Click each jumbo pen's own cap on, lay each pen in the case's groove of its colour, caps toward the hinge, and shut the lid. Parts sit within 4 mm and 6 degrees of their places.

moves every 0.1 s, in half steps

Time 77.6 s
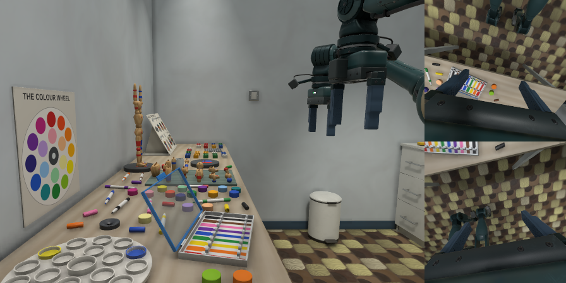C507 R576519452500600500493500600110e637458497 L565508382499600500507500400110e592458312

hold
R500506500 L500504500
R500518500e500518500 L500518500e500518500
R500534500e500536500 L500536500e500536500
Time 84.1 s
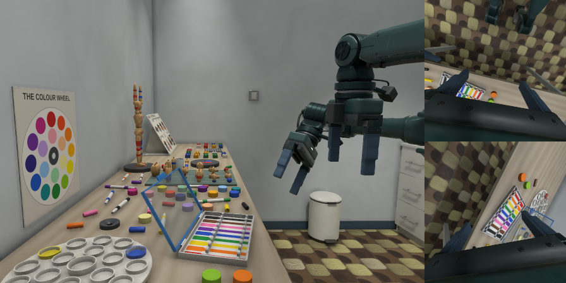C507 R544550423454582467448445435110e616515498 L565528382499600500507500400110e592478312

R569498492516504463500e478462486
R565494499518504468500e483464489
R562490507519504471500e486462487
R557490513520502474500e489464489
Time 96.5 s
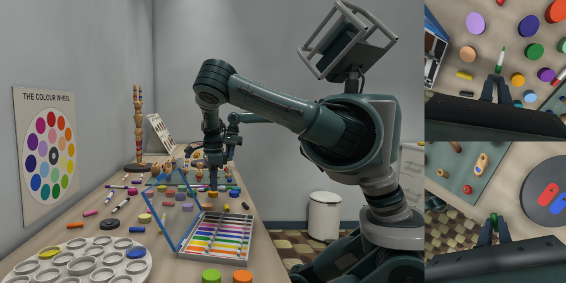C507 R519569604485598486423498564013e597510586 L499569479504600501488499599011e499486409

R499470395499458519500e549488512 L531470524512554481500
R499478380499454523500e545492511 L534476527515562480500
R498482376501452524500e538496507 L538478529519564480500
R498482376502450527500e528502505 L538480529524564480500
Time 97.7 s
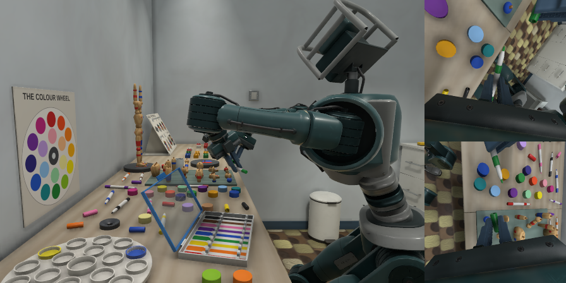C507 R517558530458585467417449476013e603509588 L521557496549585517579448533011e494505412

R493514456 L513516521507508499500
R495514476501498503500 L507514514
R497508492 L504508506
hold
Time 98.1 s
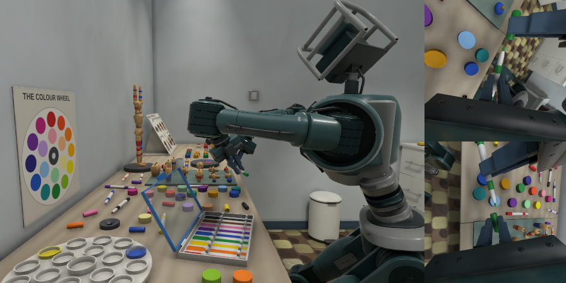C507 R515560524456583466420447472013e600510587 L523559499550585518580447528011e494507415

hold
L498500499
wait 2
R493500495496498498500 L499500502
R489498491494496498500 L498500504
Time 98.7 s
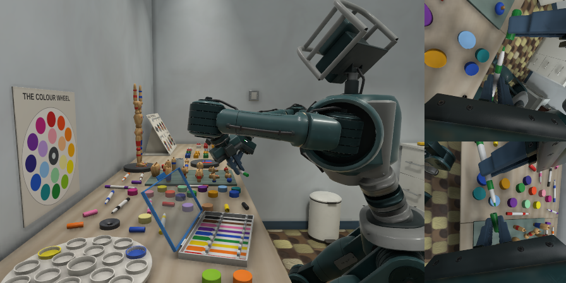C507 R515560524457583465420447472013e599510587 L523559499550585518580447528011e494507415

R491498490 L497500507
R499500491 L498500510
R505500487 L497500512
R506500485 L496500514
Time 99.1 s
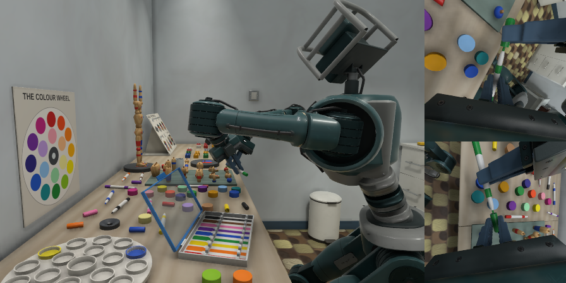C507 R514560521458583464420447472013e597510586 L523560501550585518580447528011e494507417

R504500484 L494500515
R504500484 L496500516
R504500484 L494500515e503490519
R506500485 L496500516e503492514
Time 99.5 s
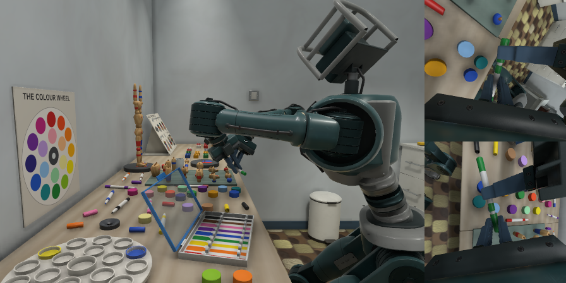C507 R515560518458583464420447472013e596510586 L521560505550585518580447528011e495507420

R505500487 L495500513
R506500481 L495500517
R508498475 L493498523
R511498468 L492498525
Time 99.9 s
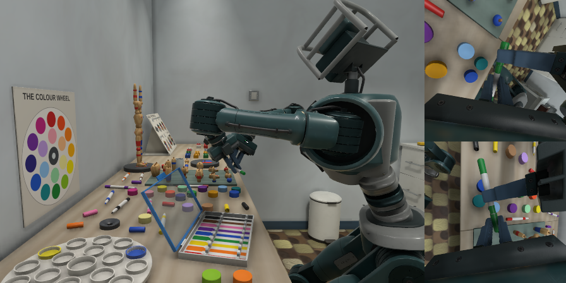C507 R515560518457584467420447472013e596509586 L521560505551585515580447528011e495507422

L492498525
hold
hold
hold
R508498475 L496498516
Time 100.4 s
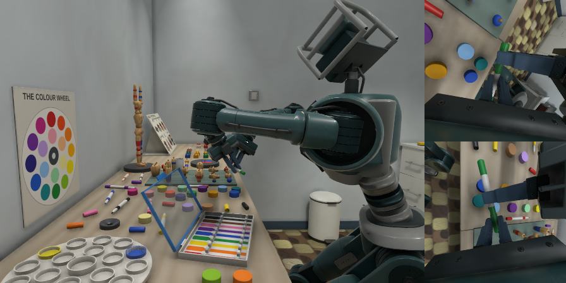C507 R515560518456584468420447472013e595509586 L521560506552585514580447528011e495507423

R506498481 L496498509
R504498486 L498498504
R501500492494496500512 L499498502
R502500496 L499498502504498502500
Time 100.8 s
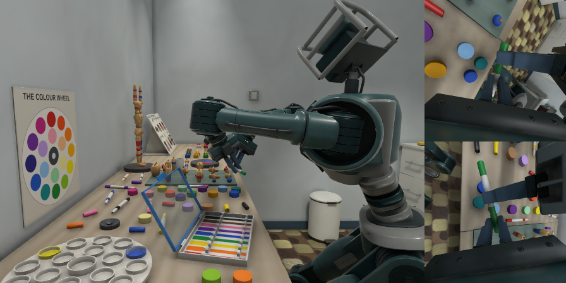C507 R516560517457583465420447472018e596509586 L521560506550585517580447528011e495507422

R500500500
hold
hold
hold
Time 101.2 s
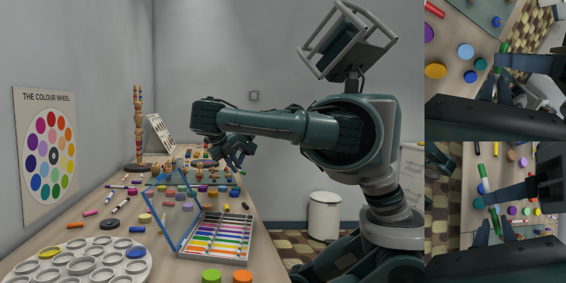C507 R516560517457583464420447472025e596510586 L521559506550585517580447528011e495507421

R507490505 L499504497
R511478511 L496508494
R515466515 L491510479497496503500
R520464515 L487510458492490503500
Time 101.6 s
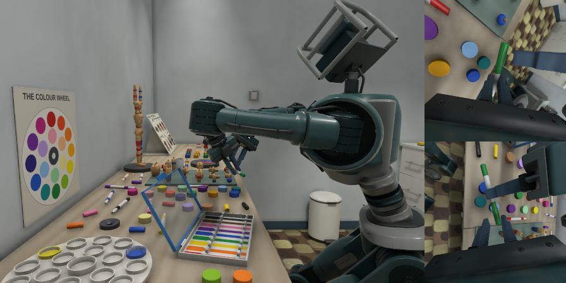C507 R518555519457583463420447472025e599508587 L520561502549586517580448531011e495507419

R515472511 L482508429486482507500
R508484506 L480504403480474511500
R503494503 L478500387477470512500
L477500380477468512500
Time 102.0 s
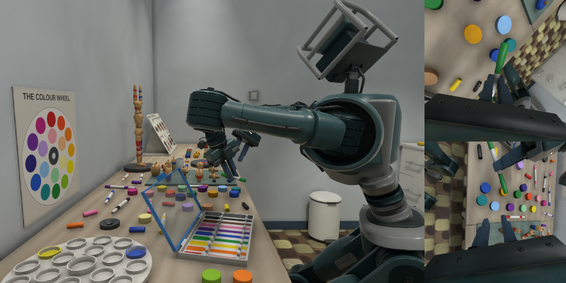C507 R520552521457583463420447472025e602507587 L516562482539591514575460552011e495502403

R500500500 L478500378479466515500
L479500376479464515500e533474392
L479498376480464516500
L478500378480464516500
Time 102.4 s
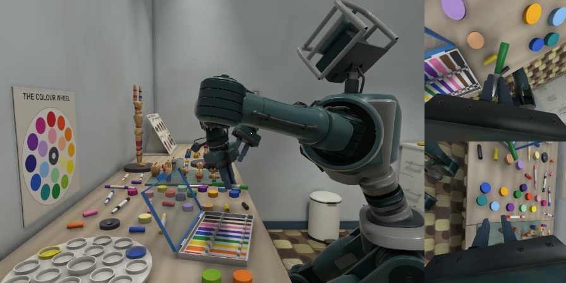C507 R520552521457583463420447472025e602507587 L511562455525596510562476575011e502498379

L478504378482464516500
L478510378484464517500
L477520380486464518500
L478528382487464516500
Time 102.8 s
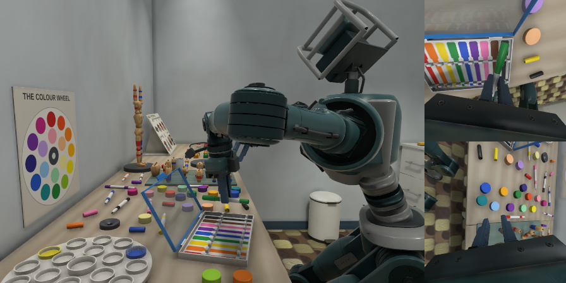C507 R520552521457583463420447472025e602507587 L507565430511599505541491591011e515503357

L478534387487466516500
L481536396489468515500
L486528420493476512500
L490518446494484508500
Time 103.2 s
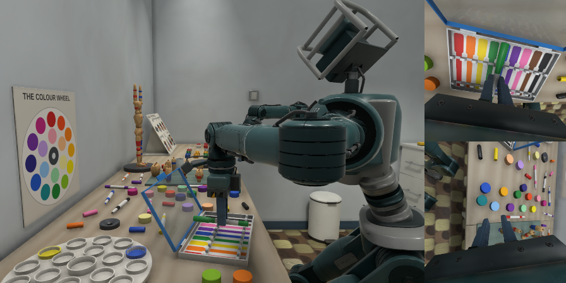C507 R520552521457583463420447472025e602507587 L504571411501600501522499598011e532514342

L494510474
L497504492
hold
hold
L500504500
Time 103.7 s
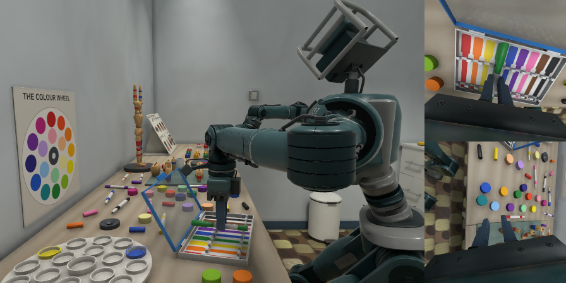C507 R520552521457583463420447472025e602507587 L503572409500600499520501598011e534515341

L500510500
L501518498
L501522498501500498500
L500522500
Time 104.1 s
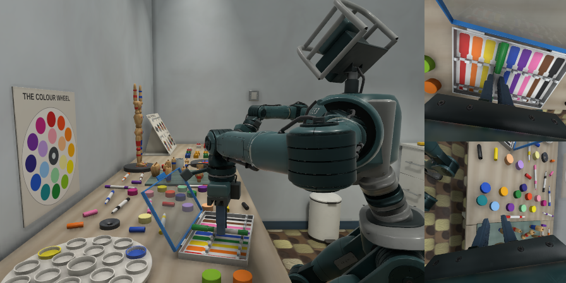C507 R520552521457583463420447472025e602507587 L503575408501600500520500598011e534516341

L502520501
L502516501
L500510500500500500510
L500504500500500500505
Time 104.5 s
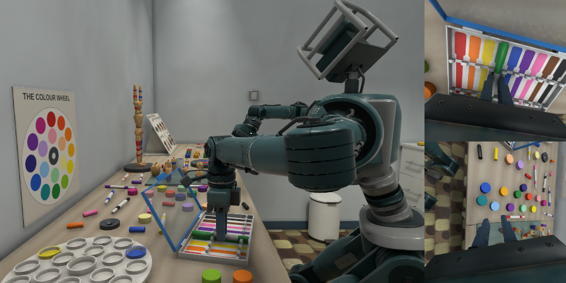C507 R520552521457583463420447472025e602507587 L503579409501600500520500598016e534516341

L500502500
hold
hold
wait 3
L500494500
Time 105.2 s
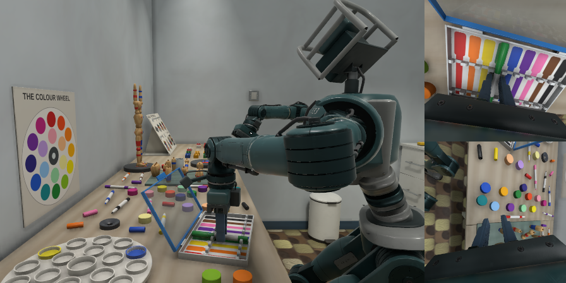C507 R520552521457583463420447472025e602507587 L503579409501600500520500598016e534516341

L500484500
L497464503500504500500
L489444511499510502504
L476426525498522504500
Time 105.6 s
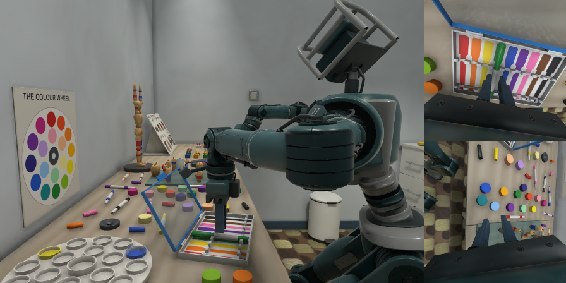C507 R520552521457583463420447472025e602507587 L503574409501600500522500598016e533515341

L462414538498536504509e451458534
L448408552496548505500e436440549
L439406561496556505506e432430564
L436408564494560504500e438430569
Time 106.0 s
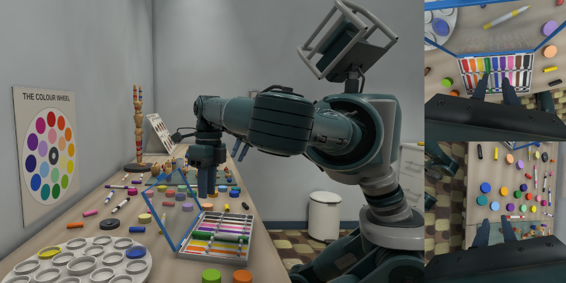C507 R520552521457583464420447472025e602507587 L494555418497600498549504587030e521503351

L432412563494562504500e448434571
L425430555493568506500
L415452547491574505500
L403474535489580506500
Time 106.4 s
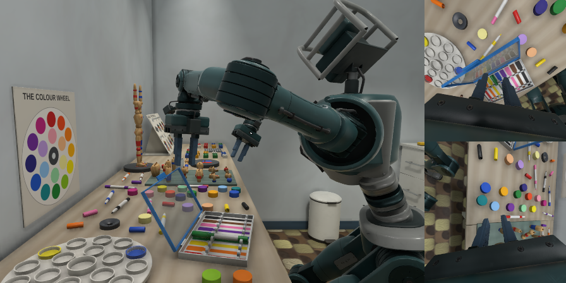C507 R520552521457583464420447472025e602507587 L476537431492599494587510549032e510492366

L392492528487586505503
L390502523485588505500e470490561
L391510517483588504500
L394524505481582503500
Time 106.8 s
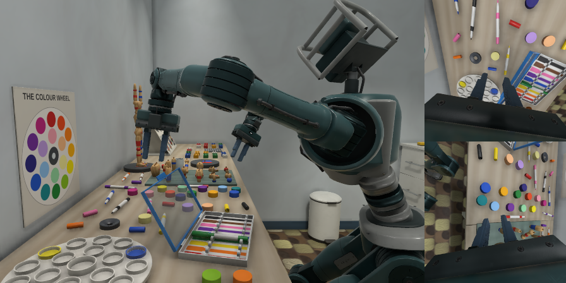C507 R520552521457583464420447472025e602507587 L454536437484598491598514486035e504490380

L395544491481578503500
L397564476481574503500
L402576465482570501500
L406580460480564500500
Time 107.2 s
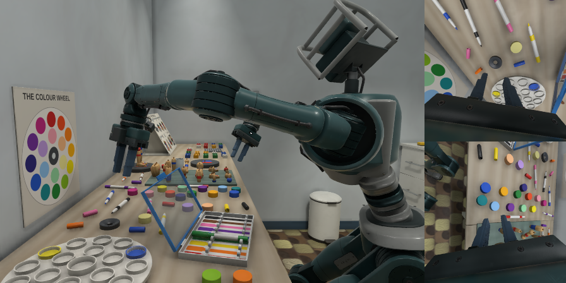C507 R520552521457583464420447472025e602507587 L435545434478597488580510441035e499496388

L412576463482560501500
L432560471485546500500
L455540479488530502500
L479520489495516502500
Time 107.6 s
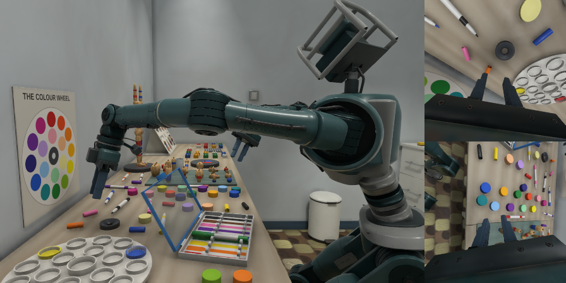C507 R520552521457583463420447472025e602507587 L418560428474595485551500414035e495503395

hold
L499502497
hold
hold
